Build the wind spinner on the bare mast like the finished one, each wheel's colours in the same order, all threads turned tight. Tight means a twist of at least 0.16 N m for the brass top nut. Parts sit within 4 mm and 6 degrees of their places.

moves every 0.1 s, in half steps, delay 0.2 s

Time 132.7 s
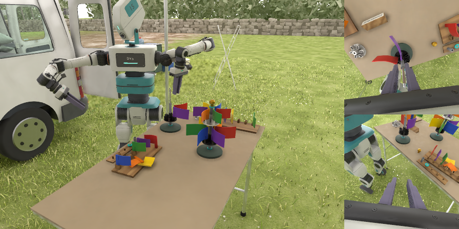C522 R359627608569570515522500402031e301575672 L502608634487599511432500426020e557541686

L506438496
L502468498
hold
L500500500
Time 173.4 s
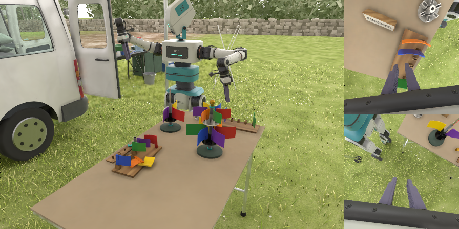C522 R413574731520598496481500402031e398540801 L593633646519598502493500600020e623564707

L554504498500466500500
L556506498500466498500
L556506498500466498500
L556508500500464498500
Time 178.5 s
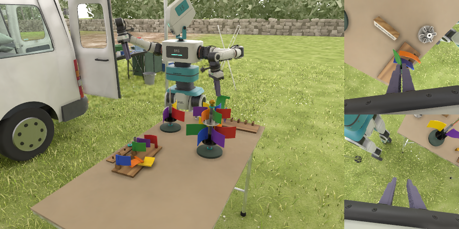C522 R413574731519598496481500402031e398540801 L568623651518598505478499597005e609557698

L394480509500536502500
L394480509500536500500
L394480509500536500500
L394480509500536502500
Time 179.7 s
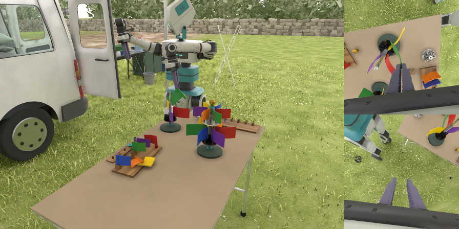C522 R413574731519598496481500402031e398540801 L502611657515598491556499583005e561550690

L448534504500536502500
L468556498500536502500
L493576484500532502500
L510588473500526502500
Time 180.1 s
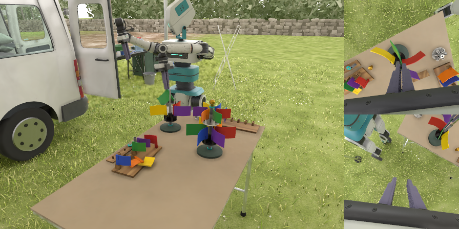C522 R413574731519598496481500402031e398540801 L485616658511599487579500561000e548554692

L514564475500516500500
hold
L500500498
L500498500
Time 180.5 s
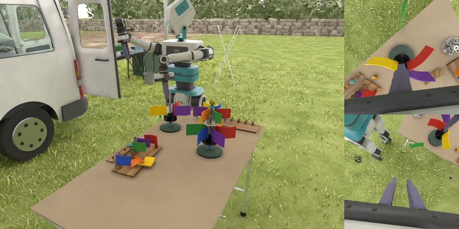C522 R414574730519598496481500402031e398540801 L486631653508599486588499547000e550560691

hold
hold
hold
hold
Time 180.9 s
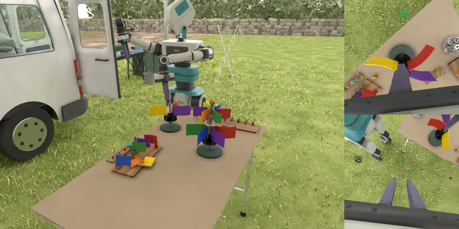C522 R413574731520598496481500402031e398540801 L486631653508599485588500547000e550560691

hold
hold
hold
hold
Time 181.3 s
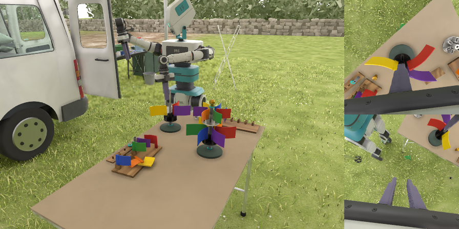C522 R413574731520598496481500402031e398540801 L486631653508599485588500547000e551560691

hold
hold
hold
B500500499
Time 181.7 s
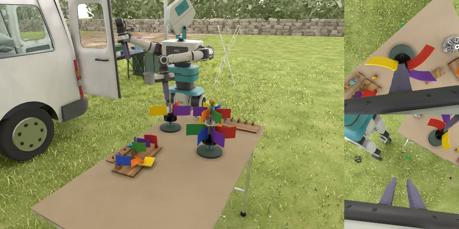C522 R413574731520598496481500402031e398540801 L486631653508599485588500548000e551560691

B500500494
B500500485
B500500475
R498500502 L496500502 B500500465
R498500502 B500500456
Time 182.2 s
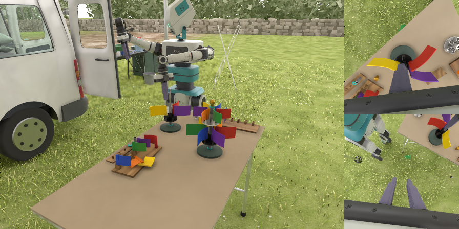C522 R411574734519598496478500402031e398540807 L482631655508599485589500545000e546560690

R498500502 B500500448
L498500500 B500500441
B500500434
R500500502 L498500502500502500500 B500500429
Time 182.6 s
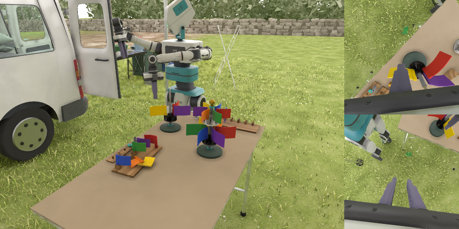C522 R403574749519598493467500406031e399540821 L463631661506599484594500534000e532560688

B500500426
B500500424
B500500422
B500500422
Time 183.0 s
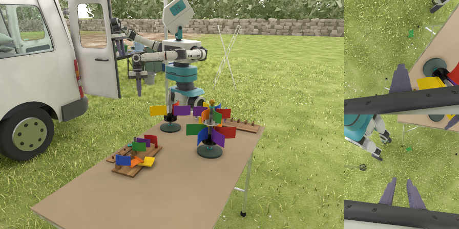C522 R393574780516598489444500417031e408540855 L430631681502599484600499509000e500561691

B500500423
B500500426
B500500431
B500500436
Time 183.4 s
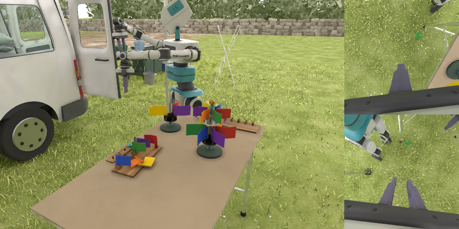C522 R391574813513598485426500433031e423540882 L403631707498599483599499485000e473561700

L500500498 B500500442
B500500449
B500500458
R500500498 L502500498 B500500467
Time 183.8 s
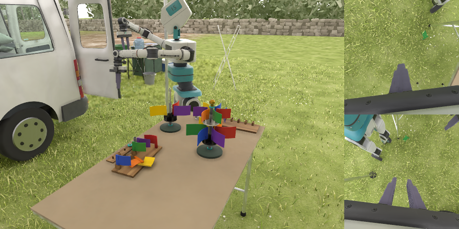C522 R395574838510598483415500448031e439540899 L386631733495599484594499466000e455561711

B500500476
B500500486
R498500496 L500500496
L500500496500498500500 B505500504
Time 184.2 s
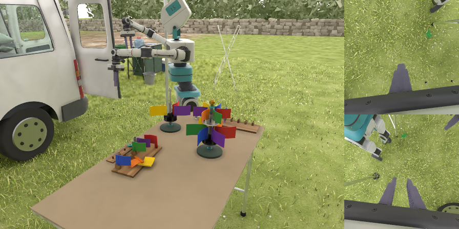C522 R398574850509598482410500456031e445540905 L380631745493599484591499458000e449560716

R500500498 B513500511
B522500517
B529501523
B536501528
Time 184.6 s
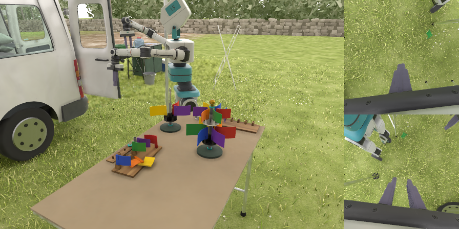C522 R394574847509598482411500455031e438540902 L378631742493599484591500460000e445560714

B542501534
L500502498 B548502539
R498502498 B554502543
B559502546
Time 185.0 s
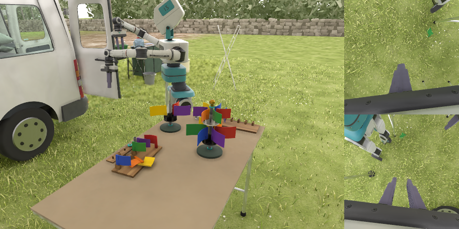C522 R374574832510598483416500446031e410540889 L368631726495599484595500468000e437560702

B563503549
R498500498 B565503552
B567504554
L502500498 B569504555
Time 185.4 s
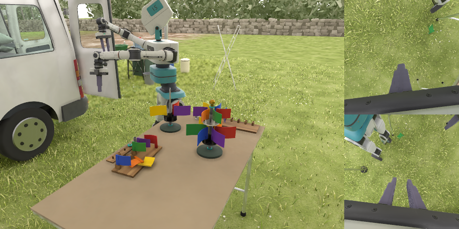C522 R345574804513598485424500435031e372540865 L355631698498599483598499483000e427560685

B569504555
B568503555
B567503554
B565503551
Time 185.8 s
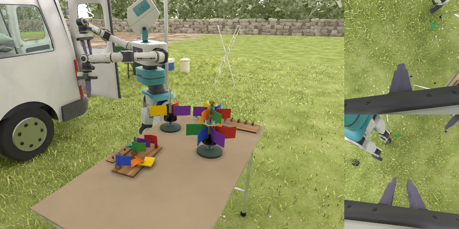C522 R318574766516598487437500423031e334540831 L346631663501599483600499500000e419560663

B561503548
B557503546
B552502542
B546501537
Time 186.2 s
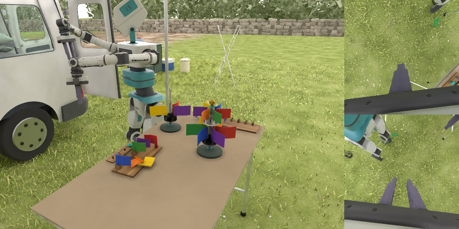C522 R301574732517598490448500415031e311540804 L342631635503599484599499514000e415560647

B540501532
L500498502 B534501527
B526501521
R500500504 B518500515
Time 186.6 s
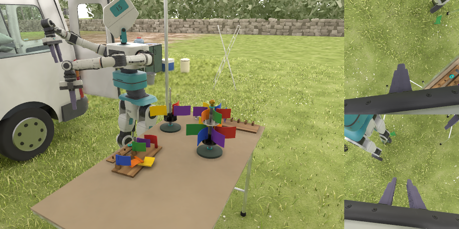C522 R289574700518598492460500409031e289540770 L343631608505599484596499526000e414560629

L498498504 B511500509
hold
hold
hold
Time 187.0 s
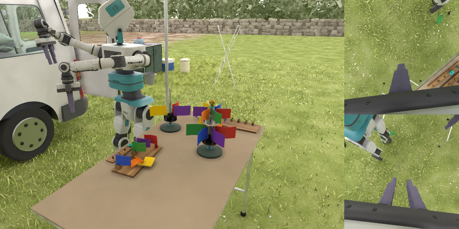C522 R287574689519598493463500407031e284540762 L344631600506599484595499530000e414560625

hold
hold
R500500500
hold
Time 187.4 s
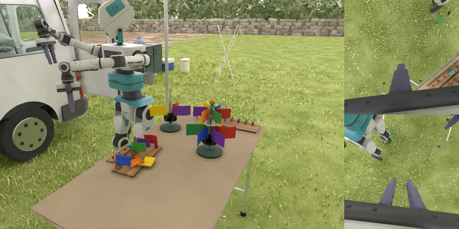C522 R287574690518598493463500407031e285540762 L344631601506599484595499530000e414561625

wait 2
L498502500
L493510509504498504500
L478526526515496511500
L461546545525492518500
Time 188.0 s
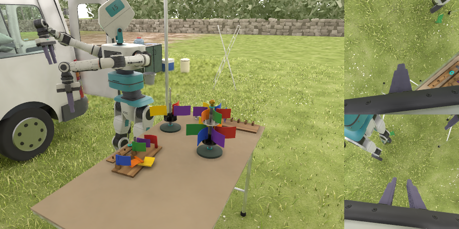C522 R287574690518598493463500407031e285540762 L343632601505599484595500530000e413561625

L444562562536488528500
L431566573546482533500e506578500
L427564573553472536500
L426558565555464538500
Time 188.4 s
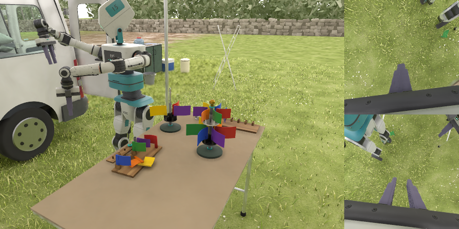C522 R287574690518598493463500407031e285540762 L333642612489599507592507538000e413573625

L431548549553458536500
L442542528550456533500e525588514
L455538509546456529500
L468536496540458521500
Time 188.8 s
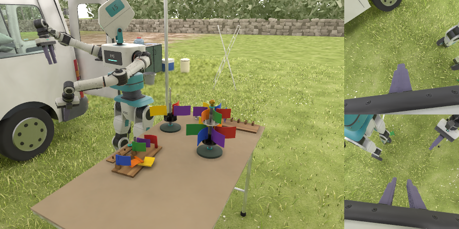C522 R287574690518598493463500407031e285540762 L318655625458583537575509566000e417592627

L481528489529466516500
L491518491517478509500
L496508494508488503500
L498502498
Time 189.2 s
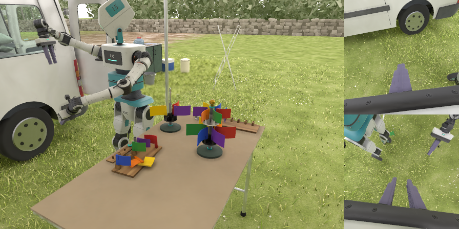C522 R287574690518598493463500407031e285540762 L312662624436564542553498585000e421603630

hold
hold
R500502500 L500502500
R500506500e500506500 L500506500e500510502
R500514500e500514500 L500514500e500518502
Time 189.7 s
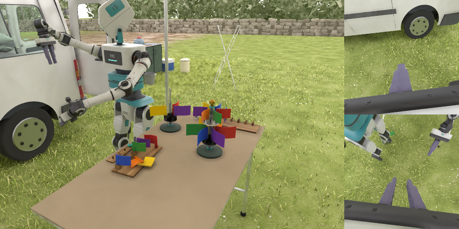C522 R287574690518598493463500407031e284540762 L311662623434563541550496587000e421603630

R500520500e500520500 L500520500e500522500
R500524500e500526500 L500524500e500526500
R500530500e500532500 L500532500e500532500
R500538500e500538500 L500538502e500536500
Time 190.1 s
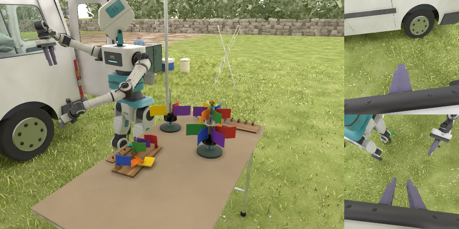C522 R287578690518598493463500407031e284544762 L312666623434563541550496587000e421608630

R500544500e498542502 L500544500e498540502
R500548500e498542502 L500546498e496540502
R500546500e498542502 L500546500e496542502
R500540500e500540500 L498540500e498540500
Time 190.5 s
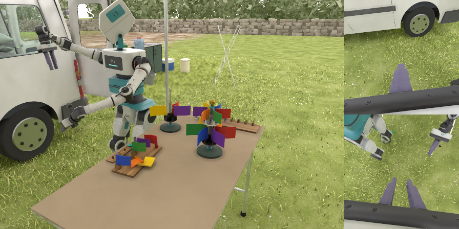C522 R287587690518598493463500407031e284553763 L312675623434563541550496587000e421617631

R500540500e500540500 L500540500e500540500
R500540500e500540500 L500540500e500540500
R500536500e500538500 L500538500e502538498
R500536500e502538500 L500538500e502540498
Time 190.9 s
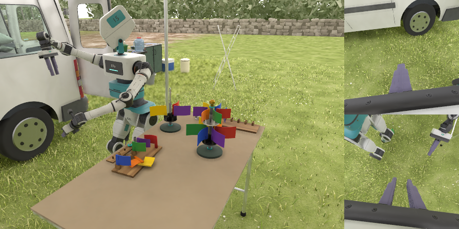C522 R287597690518598493463500407031e284562763 L311685623434563541550496587000e420626631

R500542500e500542500 L500542500e500542500
R500542500e500542500 L500542500e500542500
R500542500e500542500 L500542500e500542500
R500542500e500542500 L500542500e500542500
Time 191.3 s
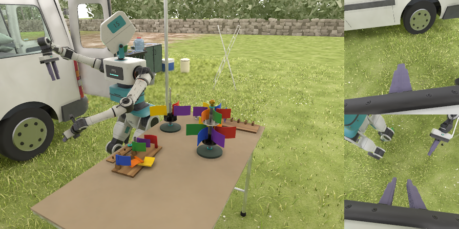C522 R287604690518598493463500407031e284569763 L312693623434563541550496587000e421633631

R500542500e500542500 L500540500e500542500
R500540500e500540500 L500538500e500540500
R500538500e500538500 L500538500e500538500
R500538500e500538500 L500538500e500538500
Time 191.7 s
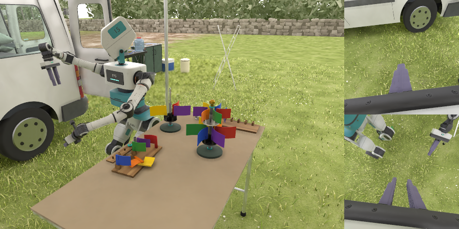C522 R287614690518598493463500407031e284579763 L311702623434563541550496587000e421642631

R500538500e500538500 L500538500e500538500
R500538500e500538500 L500538500e500538500
R500538500e500538500 L500538500e500538500
R500536500e500538500 L500538500e500538500
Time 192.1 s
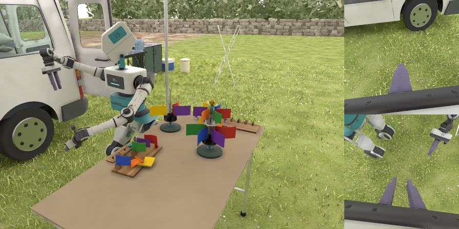C522 R287622690518598493463500407031e284587763 L311710623434563541550496587000e421651631

R500536500e500538500 L500538500e500538500
R500538500e500538500 L500538500e500538500
R500540500e500540500 L500540500e500538500
R500540500e500538500 L500538500e500538500
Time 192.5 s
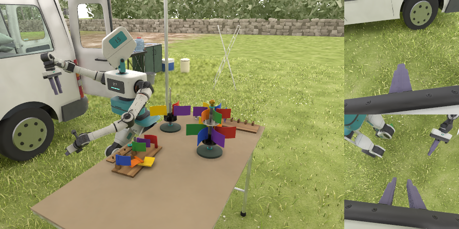C522 R287632690518598492463500407031e284598763 L312720623434563541550496587000e421662631

R500538500e500536500 L500536500e500538500
R500534500e500536500 L500536500e502536500
R500536500e500538500 L500538500e500538500
R500540500e500540500 L500538500e500538500
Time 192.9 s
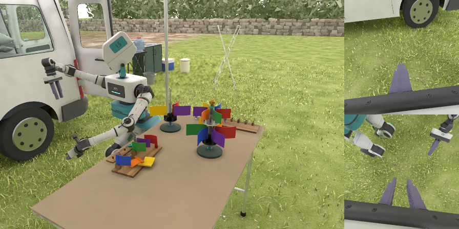C522 R287641690518598493463500407031e284606763 L312729623434563541550496587000e421670631

R500540500e500538500 L500540500e500538500
R500538500e500538500 L500538500e500538500
R500536500e500538500 L500536500e500538500
R500538500e500538500 L500538500e500538500
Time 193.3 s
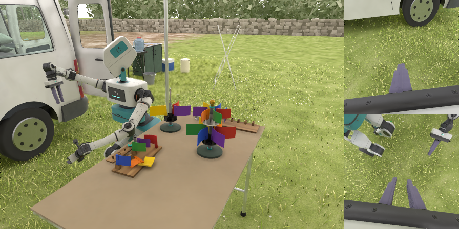C522 R287649690518598493463500407031e284615763 L312737623434563541550496587000e421679631

R500538500e500538500 L500538500e500538500
R500538500e500538500 L500538500e500538500
R500536500e500536500 L500536500e500538500
R500536500e502536500 L500536500e502536498
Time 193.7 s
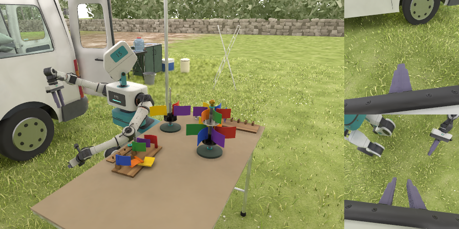C522 R287658690518598493463500407031e284623763 L311746623434563541550496587000e421687631

R500534500e502536498 L500534500e502538498
R500530500e502536496 L500530500e504538496
R500524500e502530498 L500524500e504530496
R500518500e500520498 L500518500e502520498
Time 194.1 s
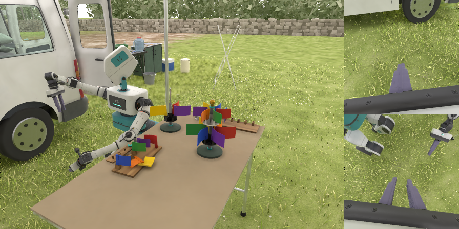C522 R287665690518598493463500407031e284632762 L311754623434563541550496587000e421696630

R500512500e500512500 L500512500e500510500
hold
hold
hold
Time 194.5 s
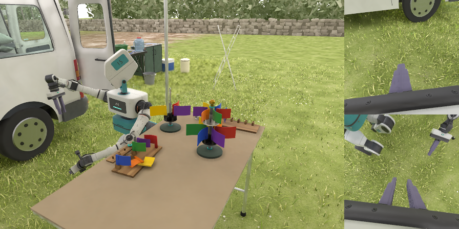C522 R287669690518598493463500407031e285635762 L311757623434563541550496587000e421698630

hold
L496502504504498502500
L491502509508494505500
L485502511515488509500
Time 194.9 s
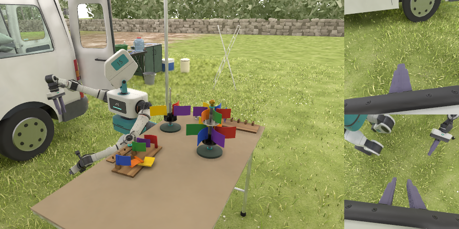C522 R287669690518598493463500407031e285634762 L311757624433562541549495587000e421699630

L481502513523482512500
L477504514529476514500
L479506509533470516500
L482508499539464517500
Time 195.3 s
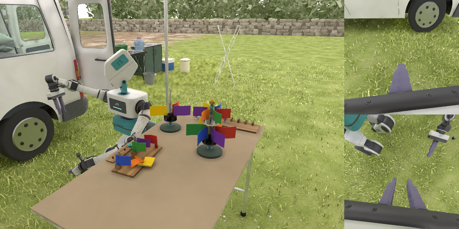C522 R287669690518598493463500407031e285634762 L307757626423549541538485591000e423705633

L489514485545456515500
L498524472549450513500
L515538457553444510500
L534560444557438508500e545556549
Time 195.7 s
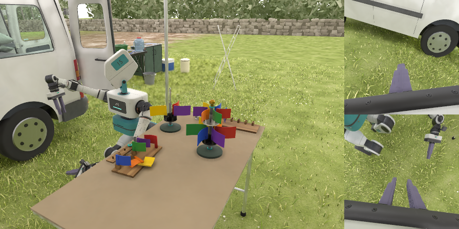C522 R287669690518598493463500407031e285634762 L305761623407528525511456589000e429717641

L559582432560432504500
L587608428562428498500
L616632434564426494500
L647654448565426490500
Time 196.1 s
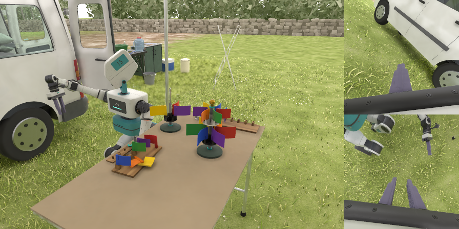C522 R287669690518598493463500407031e285635762 L318779609404523487474421556000e440729653

L674670470567426483500
L698678498567426479500
L718676527565426478500
L731668558562428476500e562512580
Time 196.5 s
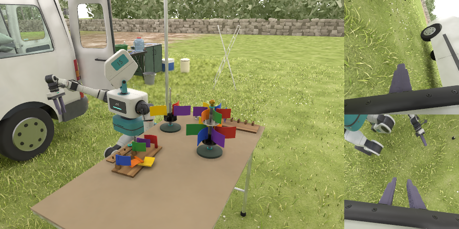C522 R287669690518598493463500407031e285635762 L355815603425549455450414489000e454737669

L732652586562432476500e559504578
L726632611560438476500e557498574
L715606626555442476500
L700580635551446476500e549488565
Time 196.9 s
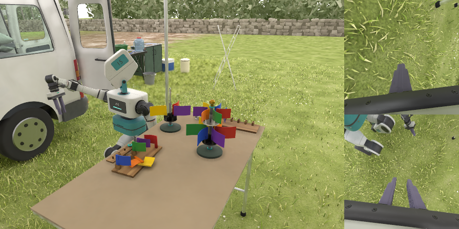C522 R287669690518598493463500407031e284635762 L407849621462582457460444428000e468738686

L680558634547450479500e542486559
L657538628541456481500e538484552
L632522617535464484500e533482544
L607512601529470486500e528484534
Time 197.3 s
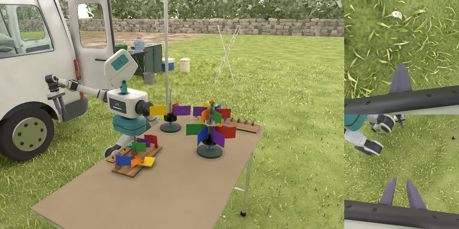C522 R287669690518598493463500407031e285635762 L448863650488597481487479403000e479735699

L586504582523474488500e522486527
L562500562518480493500e515488521
L539498541512488495500
L519500521
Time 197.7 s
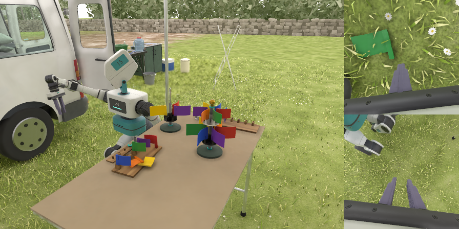C522 R287669690518598493463500407031e285634762 L467864669498600498506498400000e484732705

L506500506
hold
hold
L502510502500498500531
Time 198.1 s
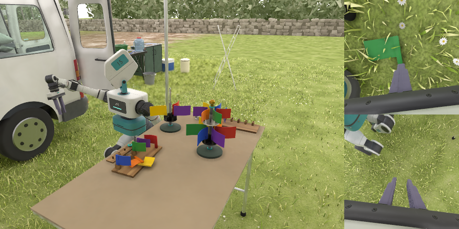C522 R287669690518598493463500407031e285635762 L470864672500600500508500400000e485731706

L506520504
L508524505
L508522505
L504522504
